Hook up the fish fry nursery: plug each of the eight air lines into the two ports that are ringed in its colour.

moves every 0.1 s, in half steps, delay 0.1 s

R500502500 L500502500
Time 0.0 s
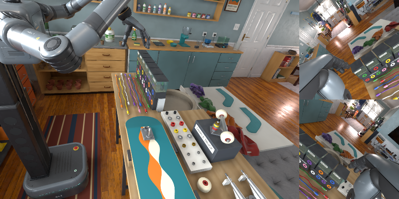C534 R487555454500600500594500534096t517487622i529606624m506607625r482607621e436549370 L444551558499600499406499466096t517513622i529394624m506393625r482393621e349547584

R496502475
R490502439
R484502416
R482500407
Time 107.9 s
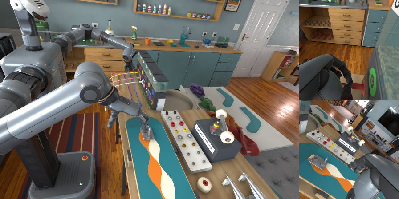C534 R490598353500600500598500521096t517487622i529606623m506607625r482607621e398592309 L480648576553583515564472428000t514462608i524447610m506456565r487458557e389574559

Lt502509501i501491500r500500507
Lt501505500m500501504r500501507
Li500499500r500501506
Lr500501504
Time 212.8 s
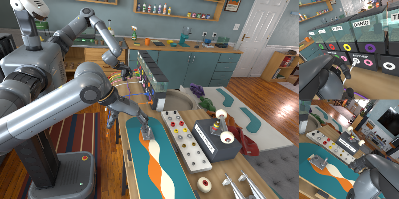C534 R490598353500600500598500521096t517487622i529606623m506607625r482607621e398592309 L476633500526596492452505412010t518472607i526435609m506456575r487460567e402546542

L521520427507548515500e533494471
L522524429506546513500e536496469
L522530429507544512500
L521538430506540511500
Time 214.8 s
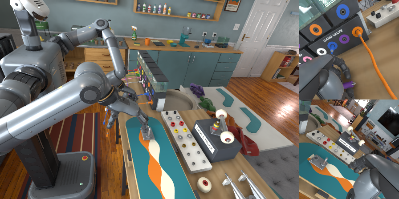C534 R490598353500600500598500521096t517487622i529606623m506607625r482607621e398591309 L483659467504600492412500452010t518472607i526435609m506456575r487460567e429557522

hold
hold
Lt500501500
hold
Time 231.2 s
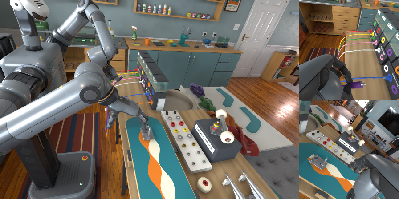C534 R490598353500600500598500521096t517487622i529606623m506607625r482607621e398592309 L467610452562578506549467420000t515463607i524448610m506455565r487458558e418529497

L552592520516494510500t503495498i499506496m500501503r500501503
L552590520515494509500
L553584522512494508500t503493497i499507495
L553574522508494507500
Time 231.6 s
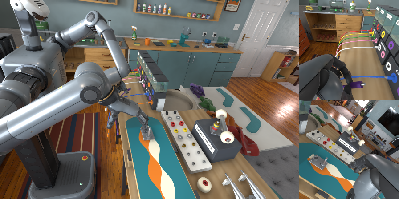C534 R490599353500600500598500521096t517487622i529606623m506607625r482607621e398592309 L479633457554581521557483420000t515463608i524448610m506456568r487459561e431543487

L554568523505496503500t503492496i499508494m500500499r500500499
L555562525
L553554525t503491496i499509494m500500498r500499498
L547546521499500498500t503493497i499507496e518548506
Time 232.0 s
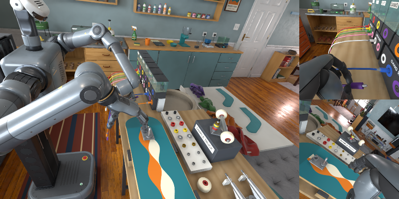C534 R490599353500600500598500521096t517487622i529606623m506607625r482607621e398592309 L491647462551582526560488421000t515463607i524449610m506456567r487459560e438557483

L538538516t503496498i500505497m500500501r500499500e515542509
L526526513r500501501
L513514507
L504506502t503495498m500500502r500501502
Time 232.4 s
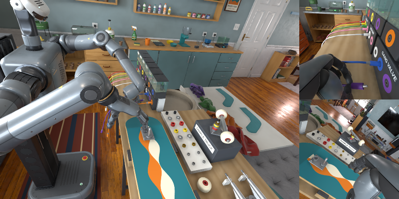C534 R490599353500600500598500521096t517487622i529606623m506607625r482607621e398591309 L499654466551582525560487421000t515464608i524449610m506456568r487459560e441566484

hold
hold
R500502500
hold
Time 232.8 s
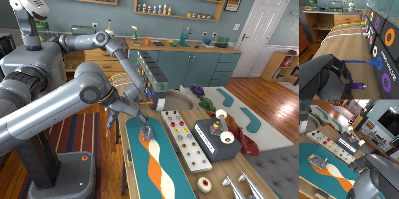C534 R490599353500600500598500521096t517487622i529606623m506607625r482607621e398591309 L499654465552582525560487421000t515464608i524449610m506456569r487459562e441567484

hold
hold
hold
hold
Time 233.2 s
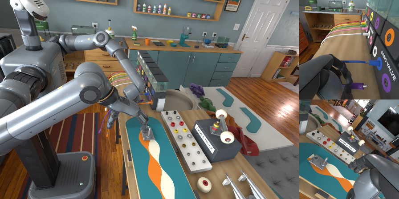C534 R490599353500600500598500521096t517487622i529606623m506607625r482607621e398591309 L499654465552582525560487421000t515464608i524449610m506456570r487459562e441566484

hold
hold
hold
hold
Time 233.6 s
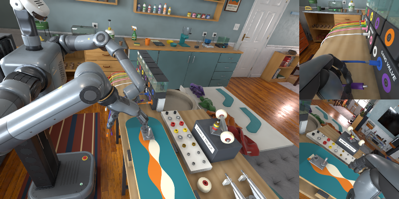C534 R490599353500600500598500521096t517487622i529606623m506607625r482607621e398592309 L499654465552582525560487421000t515464608i524449610m506456570r487459562e441566484

L519500508496492498500
L535498515493488498500
L534500517493490498500
L524502511495492497500
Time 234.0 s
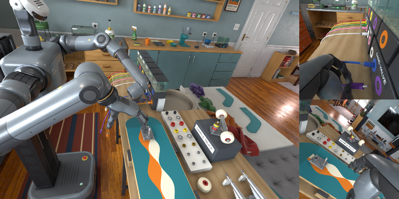C534 R490599353500600500598500521096t517487622i529606623m506607625r482607621e398592309 L504654467551582526564484425000t515464608i524449610m506456570r487459562e441568485

L516500508
L511500504
L510502503
L510502503
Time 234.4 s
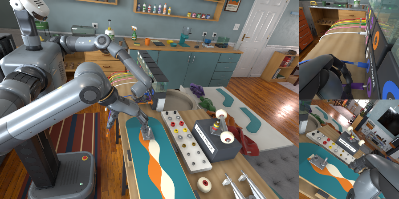C534 R490599353500600500598500521096t517487622i529606623m506607625r482607621e398592309 L507653469551582526566482427000t515464608i524449610m506456570r487459562e442570485

L506494501
L502484499
L502480499t503494497i499506496
L503482498
